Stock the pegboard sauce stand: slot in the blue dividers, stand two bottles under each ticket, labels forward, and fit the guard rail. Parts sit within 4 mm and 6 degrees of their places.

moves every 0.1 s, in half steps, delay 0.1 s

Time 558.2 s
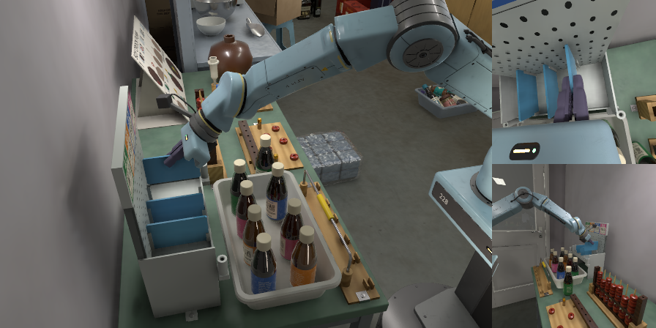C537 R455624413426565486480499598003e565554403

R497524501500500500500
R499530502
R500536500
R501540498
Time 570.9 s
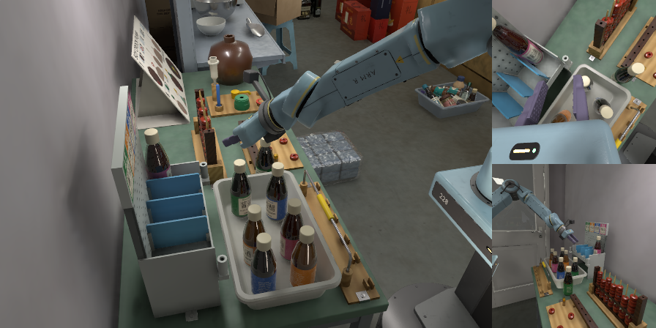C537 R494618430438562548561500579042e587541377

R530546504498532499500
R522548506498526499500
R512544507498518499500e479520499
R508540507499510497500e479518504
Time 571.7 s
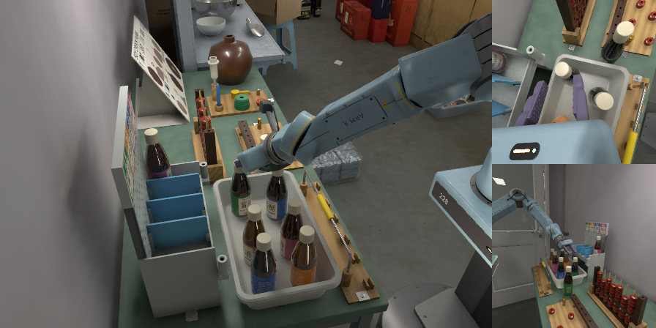C537 R501634432454563562581500559042e582551371

hold
hold
R496506502
R491514507500502500500
R484524511
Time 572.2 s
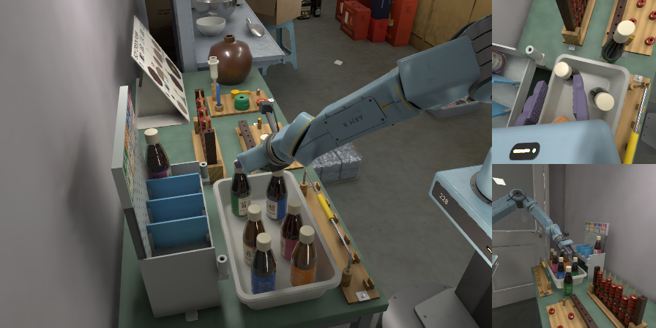C537 R501635432454563562581500559042e581552370

R477528515
R478528517500502500500
R481524517
R487516511
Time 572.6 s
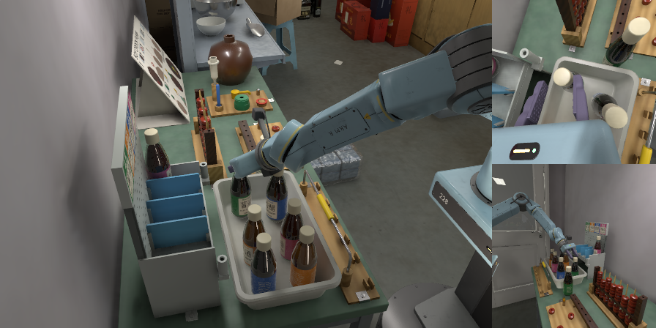C537 R496641435456563563582500558042e576557372

R491510507
R498504503
hold
hold
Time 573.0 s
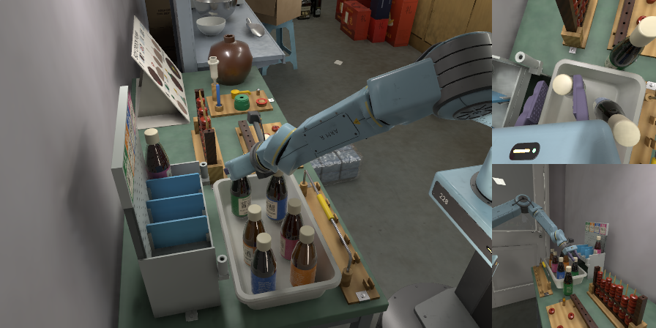C537 R495644437456563563582500558042e573560373

R500500500500500500477
hold
hold
hold
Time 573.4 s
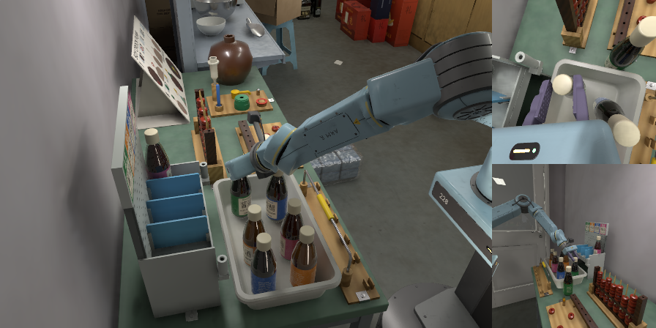C537 R495644437456563563582500558028e573560373

hold
hold
R500498500
R500490500
R500478500500498500500
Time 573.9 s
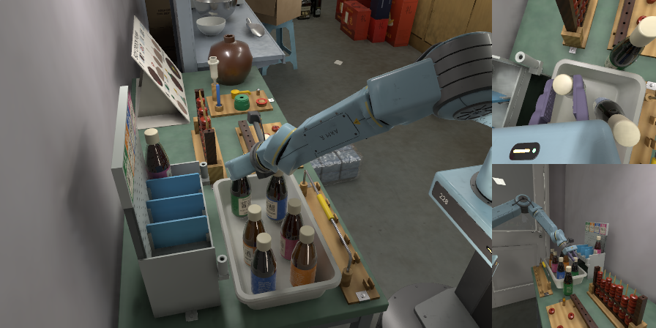C537 R494644437456563563582500558027e573560373

R500458500499494502500
R500438500499488502500
R499418497500480500500
R498404499502474501500
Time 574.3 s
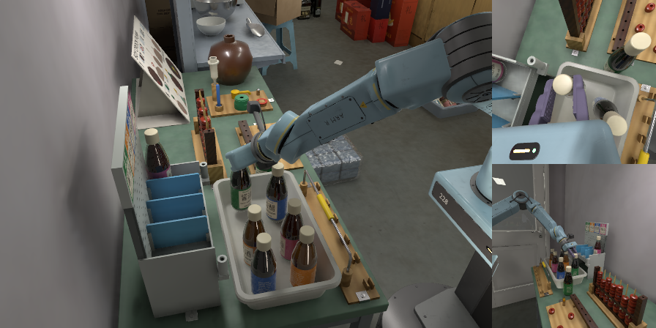C537 R494635437453564561579500562027e577553376

R498398499501472503500
R496398495500468500500
R494402490500466500500
R491410483499466502500
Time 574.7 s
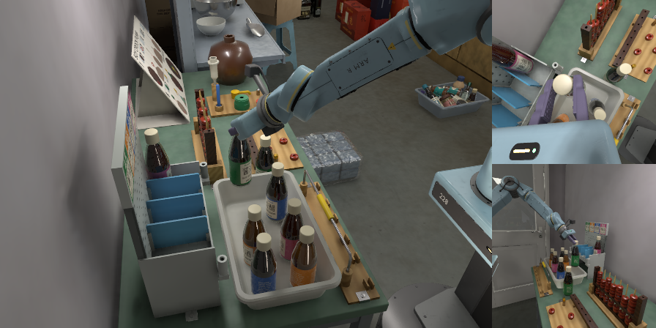C537 R494614436441564550564499577027e588535387

R483428462499468502500
R476444446500468500500
R468460425500466500500
R465474414499466502500
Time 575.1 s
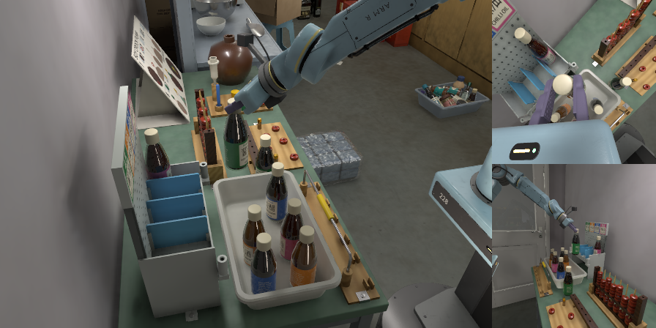C537 R490598429431564533542499591027e597524403

R460482402499466502500
R460486399500466500500
R461486400500466500500
R462488403499468502500
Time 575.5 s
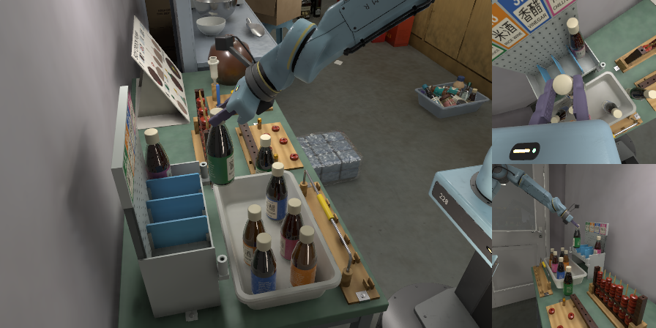C537 R482594408425564514518499598027e594525408

R460488402499468502500
R459488408500468500500
R453490419500472500500
R446496433499480502500
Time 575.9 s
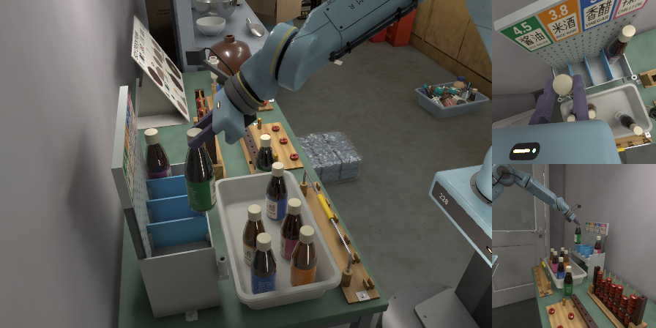C537 R473591387423564495493499600027e586530412

R446502450499486502500
R449506468500490500500
R461508484
R475508492
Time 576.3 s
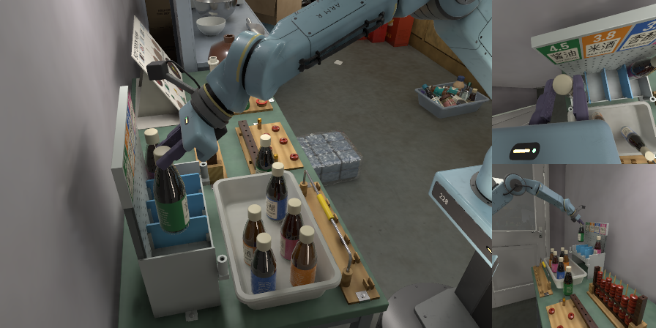C537 R461592376425564486481499598027e574541414

R489506496
R496504500
hold
hold
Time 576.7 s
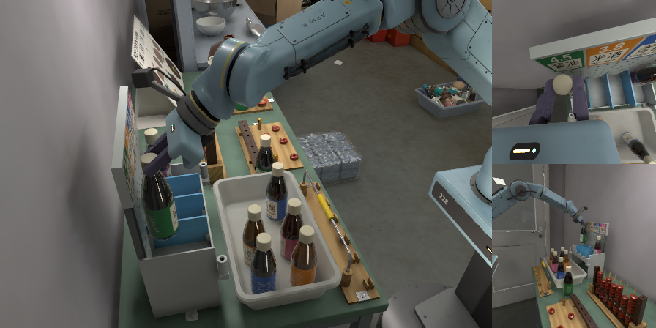C537 R457593375425564486481499598027e571545413

R500504500
R497512501
R493528500498502499500
R493542500
